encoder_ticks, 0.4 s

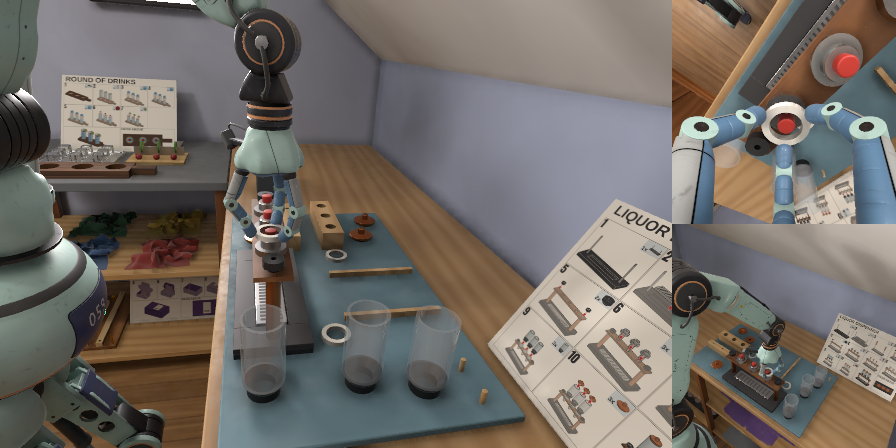R joints 13 6 123 2 44 -24, 360 -82 193, 0 0 -100, 99 17 0, 42, tips 0 -28 147, 27 15 147, -25 14 147. Torso joints 284. Base. Camera 328 -634 449, 21 89 -41, 98 -20 7
2193,2119,3442,2075,2548,1775,42,0,-28,147,27,15,147,-25,14,147,284,0,0,2048

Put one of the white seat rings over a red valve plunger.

2193,2132,3449,2075,2528,1775,28,0,-23,145,21,12,145,-20,11,145,284,0,0,2048
